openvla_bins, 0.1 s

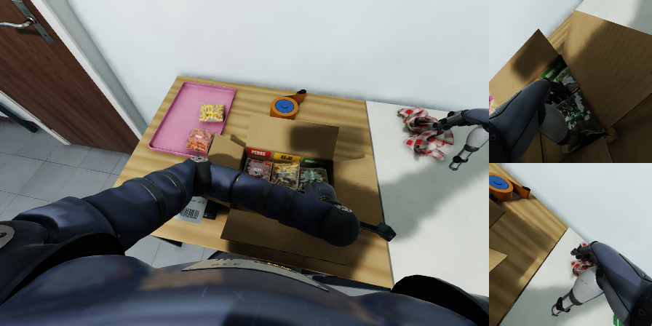R 493 -45 476, 0 50 87, 12 -86 50, 96, tips 15 -12 123, 21 106 124, 4 106 125, -13 107 122, -28 104 102. L 211 127 572, 0 50 87, -25 84 -48, 78, tips 15 -1 125, 21 -94 125, 4 -94 126, -13 -92 122, -28 -92 108. Base. Head 7 60. Camera 608, 0 -50 -87

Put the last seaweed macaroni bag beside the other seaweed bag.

128 128 128 128 128 128 255 128 128 128 128 128 128 128 128 128 128 128 128 128 128 128 128 121 117 128 128 128 231 128 128 128 128 128 128 128 128 128 128 128 128 128 128 128 128 128 128 128 128
